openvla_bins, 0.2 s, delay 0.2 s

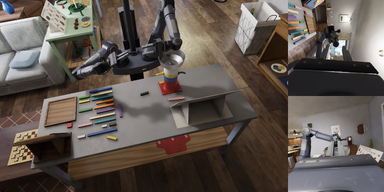R -112 -277 1162, 88 -40 -26, 21 81 -54, 11. L 1 -302 1169, -98 21 -6, -10 -68 -73, 40. Base. Camera 1151, -8 -62 -78

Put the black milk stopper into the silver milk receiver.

128 128 128 128 128 128 0 128 128 128 128 128 128 93 128 128 128
